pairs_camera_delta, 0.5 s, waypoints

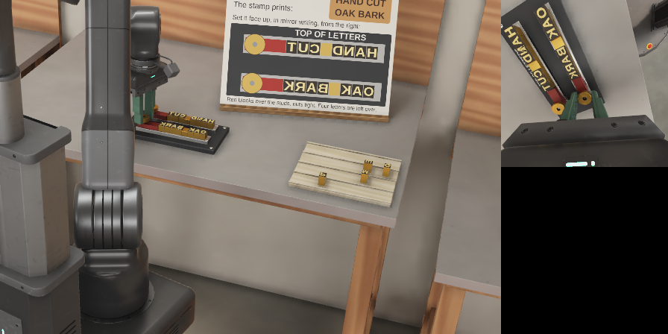R -244 -117 1912, -7 85 52, -58 39 -72, 25. Camera 1800, 7 -85 -52

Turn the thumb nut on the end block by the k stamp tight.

position x=-1 y=+0 z=+0 rotation rx=-2.1 ry=+24.6 rz=+14.9 grip=+15
